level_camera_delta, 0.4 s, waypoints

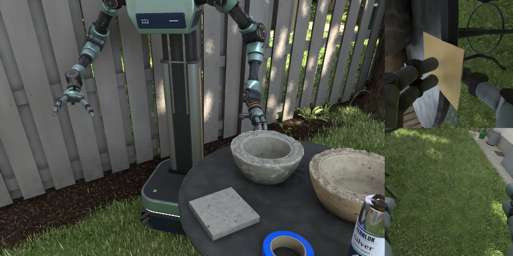R -524 471 1154, 24 37 -90, -89 -29 -36, 126, tips 0 -75 146, 12 74 147, -12 74 147. L 275 611 1128, 6 47 -88, -4 88 47, 24, tips 0 20 145, 12 -20 147, -12 -20 147. Camera 1330, -2 44 90, 100 4 0

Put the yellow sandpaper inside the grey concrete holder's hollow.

R500500500 L500500500500500500485t500492500i500508500m500508500
